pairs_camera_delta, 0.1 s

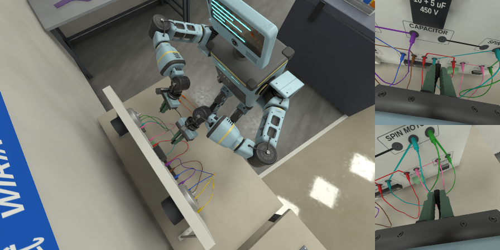R -138 -86 957, -51 54 67, -44 -83 33, 12. L -64 80 869, -62 62 48, -53 -78 32, 11. Base. Camera 1133, -1 -37 -93

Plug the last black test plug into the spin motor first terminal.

R: position x=-23 y=+27 z=-10 rotation rx=-5.1 ry=-10.2 rz=-3.9 grip=-12 | L: position x=-19 y=+11 z=+8 rotation rx=+0.0 ry=-1.1 rz=-2.8 grip=-11 | base forward=+0 left=+0 turn_left=+0.0
